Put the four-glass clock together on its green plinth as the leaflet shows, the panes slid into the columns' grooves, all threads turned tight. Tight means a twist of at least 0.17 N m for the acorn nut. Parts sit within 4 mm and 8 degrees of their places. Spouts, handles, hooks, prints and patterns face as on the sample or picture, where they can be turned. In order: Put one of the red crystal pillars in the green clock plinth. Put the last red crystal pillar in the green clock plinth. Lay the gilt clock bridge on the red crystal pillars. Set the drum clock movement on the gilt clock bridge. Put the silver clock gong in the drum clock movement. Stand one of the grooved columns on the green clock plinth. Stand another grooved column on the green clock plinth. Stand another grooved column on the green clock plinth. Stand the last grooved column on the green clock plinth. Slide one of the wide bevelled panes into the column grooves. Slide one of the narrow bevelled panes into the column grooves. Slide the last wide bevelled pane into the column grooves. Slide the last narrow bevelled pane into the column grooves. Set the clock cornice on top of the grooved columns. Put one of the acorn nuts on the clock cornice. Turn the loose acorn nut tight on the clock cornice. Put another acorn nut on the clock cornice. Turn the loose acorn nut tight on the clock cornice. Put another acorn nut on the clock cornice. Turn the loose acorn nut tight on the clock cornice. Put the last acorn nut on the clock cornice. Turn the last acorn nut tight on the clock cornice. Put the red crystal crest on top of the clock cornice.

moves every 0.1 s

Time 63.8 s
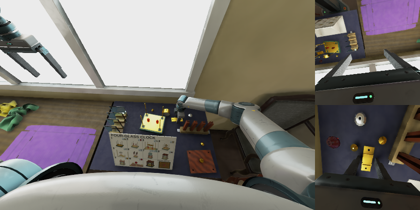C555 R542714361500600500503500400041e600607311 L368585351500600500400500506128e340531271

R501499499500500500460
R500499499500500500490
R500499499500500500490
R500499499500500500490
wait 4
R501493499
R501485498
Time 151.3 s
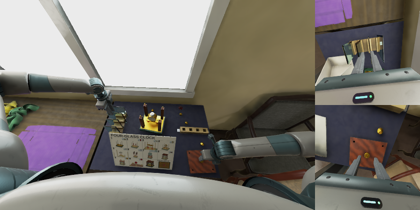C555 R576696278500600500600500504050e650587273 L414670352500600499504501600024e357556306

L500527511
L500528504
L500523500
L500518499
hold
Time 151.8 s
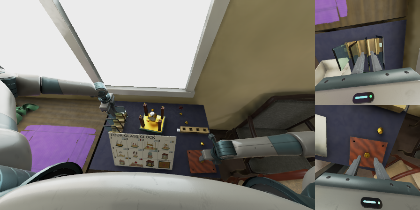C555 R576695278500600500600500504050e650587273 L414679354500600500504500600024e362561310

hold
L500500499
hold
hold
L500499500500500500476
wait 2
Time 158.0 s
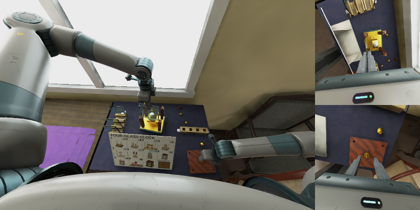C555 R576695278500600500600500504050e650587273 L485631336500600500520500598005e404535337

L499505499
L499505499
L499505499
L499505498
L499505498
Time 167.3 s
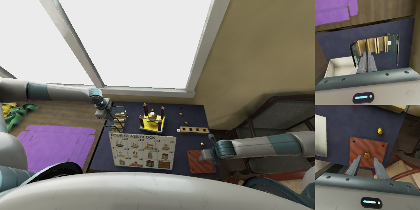C555 R576695278500600500600500504050e650587273 L414675340500600500505500600005e355560303

L508461500500494500500
L517461503500489500500
L527458505500482500500e508482512
L533455507500477500500
L537450508500475500500
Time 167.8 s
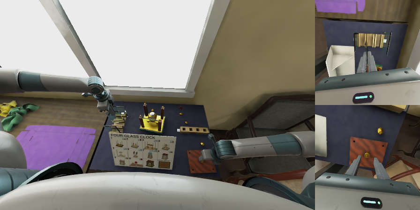C555 R576695278500600500600500504050e650587273 L423656343500600500481500598005e356552304

L538449507500474500500
L538449506500474500500
L538450506500473500500e522475522
L537450507500473500500
L537450507500473500500
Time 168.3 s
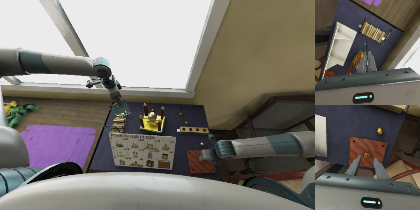C555 R576696278500600500600500504050e650587273 L440634346500600500443500582005e364543314

L537451507500474500500
L536455507500475499500
L538464507500474499500e531478520
L541475508500471500500
L546489509500467500500
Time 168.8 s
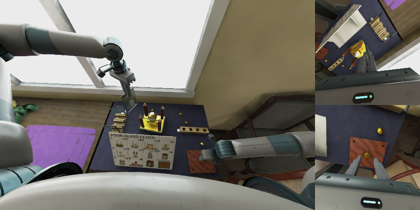C555 R576695278500600500600500504050e650587273 L457618350500600499414500552005e377532323

L548501509501466500500
L539513507501472500500
L526519505501481500500
L512519501500490499500
L504515500
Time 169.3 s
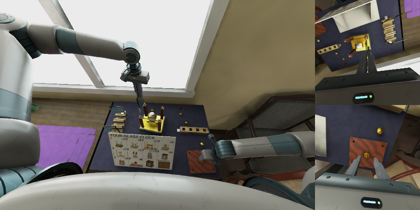C555 R576695277500600500600500504050e649587273 L471624353500600500402500521005e391534332

hold
L499503498
hold
hold
hold
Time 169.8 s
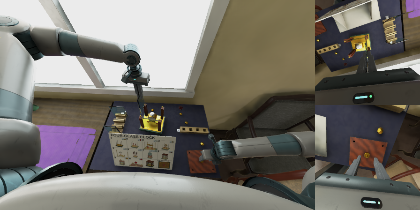C555 R576695277500600500600500504050e650587273 L471626353500600500402500520005e391536332

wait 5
L498498499
hold
hold
L499499499
hold
hold
L500500499
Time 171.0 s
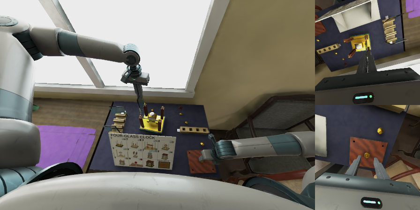C555 R576695278500600500600500504050e650587273 L471626353500600500402500520005e391536332

L499502499
L499504499e502500501
L499505499
L499505499
L499505499
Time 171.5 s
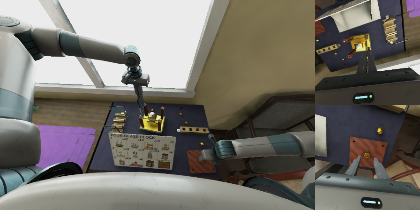C555 R576695277500600500600500504050e650587273 L471628353500600500402500520005e392536332

L499505499
L499505499
L499505499
L500505498
L500505498
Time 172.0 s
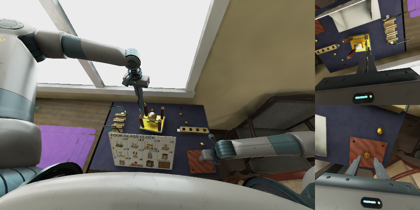C555 R576695278500600500600500504050e650587273 L471631353500600500402500520005e392538333

L499505499
L499505499
L499505499
L499505499
L499505499
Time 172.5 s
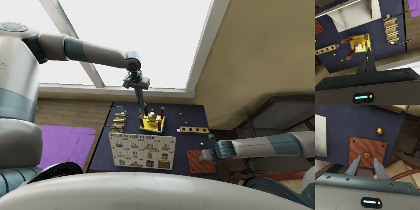C555 R576695278500600500600500504050e650587273 L471634353500600500402500520005e392540333

L499504499
hold
hold
hold
L499511498
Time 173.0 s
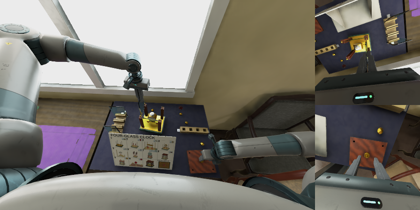C555 R576695277500600500600500504050e650587273 L471635353500600500402500520005e392541333

L500524498
L499536498
L499540499e509524505
L499542499e508523504
L499542499
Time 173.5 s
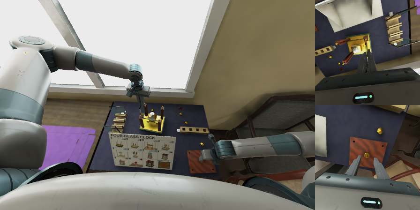C555 R576696278500600500600500504050e650587273 L471651353500600499402500520005e395550335

L499542498
L500540499
L499537498
L500532499
L499524499
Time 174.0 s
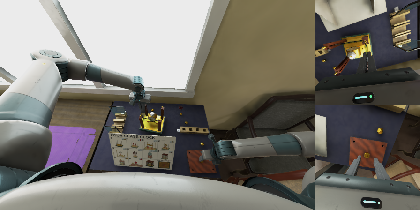C555 R576695277500600500600500504050e650587273 L471668353500600499402500520005e397561335

L499515499
L499507499
hold
hold
L499500498500500500519
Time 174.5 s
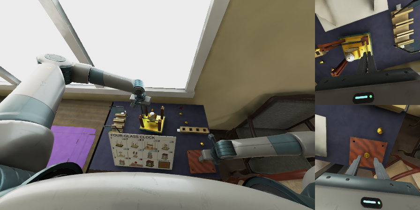C555 R576695278500600500600500504050e650587273 L471673353500600500402500520005e398564335

hold
hold
hold
L499497499
L499488499e502490502
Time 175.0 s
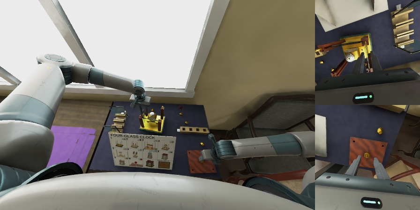C555 R576695278500600500600500504050e650587273 L471673353500600500402500520024e398564335

L499476499e498484501
L497468499500502500500e495480500
L492467498500506500500e488478497
L479471498500514500500
L466477497500523500500
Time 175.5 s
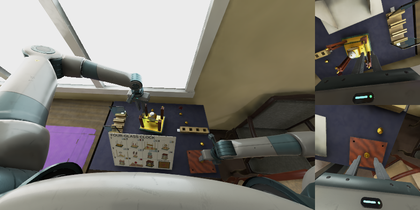C555 R576695277500600500600500504050e650587273 L468661353500600500404500528024e394555334

L452485496500532500500
L443491495500539500500
L439494495500542500500e454488472
L438495495500544500500e456486469
L438495495500544501500
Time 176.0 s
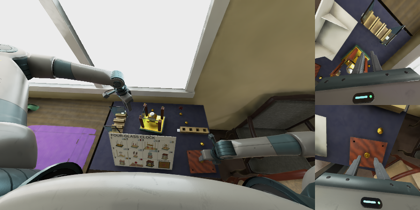C555 R576695278500600500600500504050e650587273 L444657351501600500435500576024e374550322

L439496494500544501500
L441499495500542501500e461501464
L445504495500539500500e464510464
L455513496500531500500e475512473
L468519497500523501500
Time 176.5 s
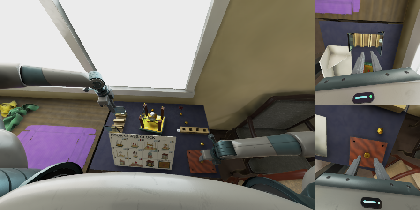C555 R576695278500600500600500504050e650587273 L419658350501600500490500600024e357550306

L483520498500513501500
L493517499
L499510499
hold
hold
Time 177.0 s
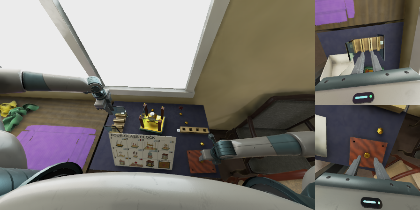C555 R576695278500600500600500504050e650587273 L415664349500600500502500600024e356553305

hold
hold
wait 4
L501499499
hold
L501499500
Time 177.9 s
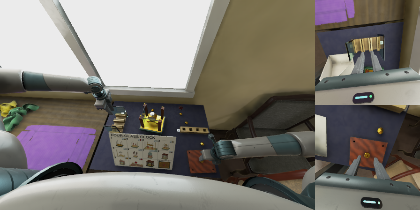C555 R576695278500600500600500504050e650587273 L415664349500600500502500600024e357553305

hold
hold
hold
L500500511500501500500
L500502524
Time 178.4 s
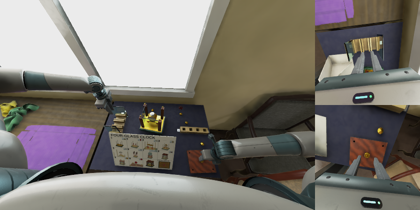C555 R576695278500600500600500504050e650587273 L415665352500600500502500600024e357553306

L500506539
L501510545500501500500
L501516539e524511523
L501521527e520513518
L500527513e515516512
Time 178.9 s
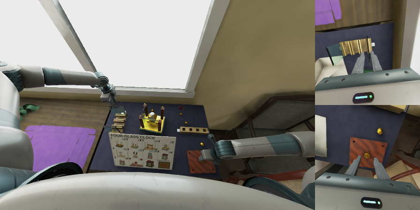C555 R576696278500600500600500504050e650587273 L415672367500600499503501600024e366557315

L499529504e511518508
L499525500e508515505
L499518499e507510505
L500510499
hold
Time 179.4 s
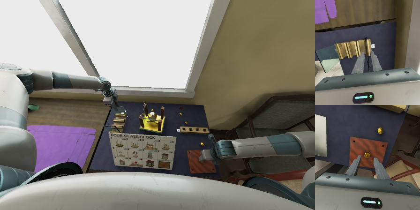C555 R576695278500600500600500504050e650587273 L415681368500600499503501600024e369562317

hold
hold
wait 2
L500499499500500500476
hold
hold
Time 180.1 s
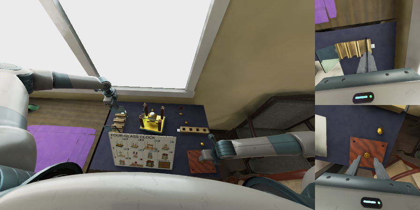C555 R576695278500600500600500504050e650587273 L415681368500600500503500600005e369562317

hold
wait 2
L500493499
L500485499
L500473499
L502465498501500500500
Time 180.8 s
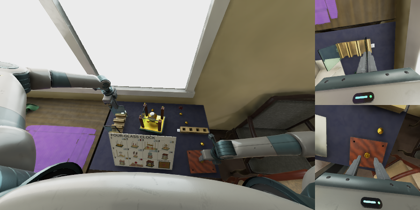C555 R576695277500600500600500504050e650587273 L415676368500600499504501600005e368560316

L508462495
L516462490500501500500
L527460486500502500500e502479503
L535457484e506478507
Re499499502 L540455485500503500500e511476510
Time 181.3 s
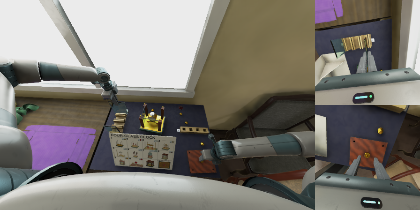C555 R576695278500600500600500504050e650587273 L423660364500600501505499600005e366551316

L542454486e515476512
L543453489499503499500
L544453491500503500500
L544453494500503500500
L544455496500503500500
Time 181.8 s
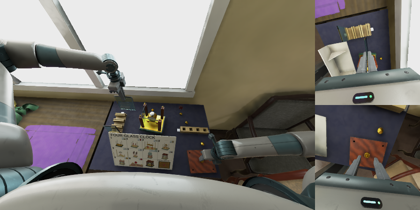C555 R576694278500600500600500504050e650586273 L442638360499600500510500600005e374539321

L545459498500503499500e530478518
L546465499500503499500e534479519
L549468501500503500500
L552470502500503500500
L555471504500503500500
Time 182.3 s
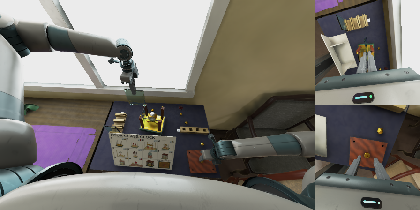C555 R576695278500600500600500504050e650587273 L464623361500600500514500599005e389531330

L555476504500503500500e547487519
L555488502500503499500e550494519
L552500502501503499500
L541512500501503499500
L527518500
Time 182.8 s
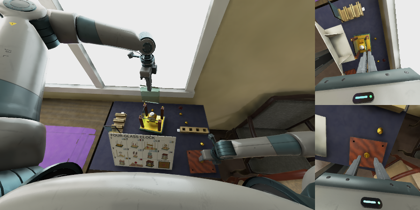C555 R576695278500600500600500504050e649587273 L487620363500600500519500598005e409529338

L513519499
L503515499
L499508499
hold
L499500498
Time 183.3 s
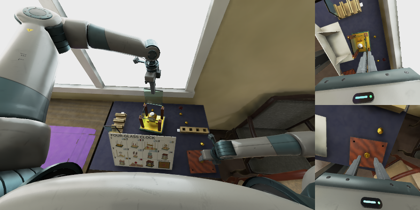C555 R576695277500600500600500504050e650587273 L491626363500600500520500598005e413533339

hold
hold
hold
hold
L498498499
L497498499
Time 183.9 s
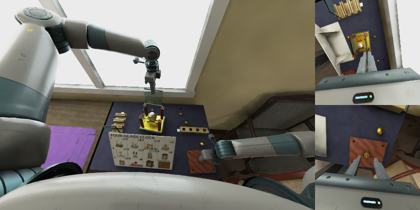C555 R576695277500600500600500504050e650587273 L491626363500600500520500598005e412533339

hold
hold
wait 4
L499500498
L499502498500501500500
L499504498
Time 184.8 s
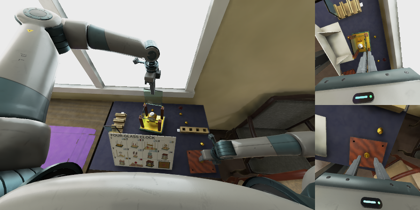C555 R576695277500600500600500504050e650587273 L490627363500600500520500598005e412534339

L499505498
L499505498
L499505499
L499505499
L498505499
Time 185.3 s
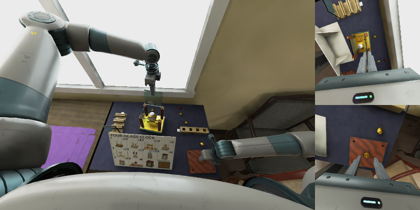C555 R576695277500600500600500504050e650587273 L491630362500600500520500598005e412535340

L498505498e503502501
L498505498
L499505498
L499505499
L499505499
